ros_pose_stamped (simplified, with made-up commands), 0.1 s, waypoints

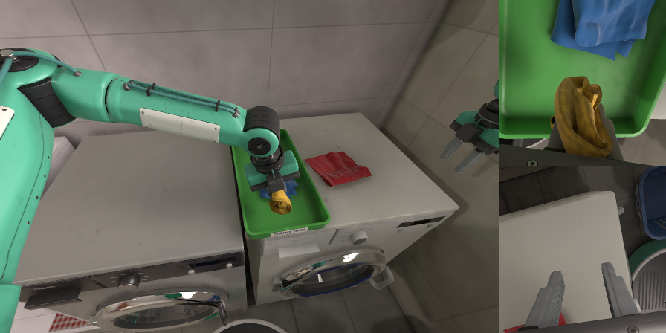R 528 -550 133, 0 0 -100, -100 -8 0, 40. L 449 -75 91, 4 -25 -97, 18 -95 25, 17. Base. Head 0 45. Camera 136 -4 509, 71 0 -71, 0 -100 0
right_pose: {position: {x: 0.5281, y: -0.5501, z: 0.1333}, orientation: {x: -0.735, y: 0.678, z: 0.000, w: 0.001}}
right_gripper: {position: 0.0398}
left_pose: {position: {x: 0.4493, y: -0.0753, z: 0.0906}, orientation: {x: 0.988, y: 0.091, z: 0.006, w: 0.127}}
left_gripper: {position: 0.0167}
base: {forward: 0.0000, left: 0.0000, turn_left: 0.000}
head: {pan: -0.001, tilt: 0.784}

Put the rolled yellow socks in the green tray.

right_pose: {position: {x: 0.5283, y: -0.5490, z: 0.1336}, orientation: {x: -0.736, y: 0.677, z: -0.001, w: 0.000}}
left_pose: {position: {x: 0.4487, y: -0.0906, z: 0.0604}, orientation: {x: 0.987, y: 0.087, z: 0.009, w: 0.135}}
left_gripper: {position: 0.0149}
base: {forward: 0.0000, left: 0.0001, turn_left: 0.000}
head: {pan: 0.006, tilt: 0.784}
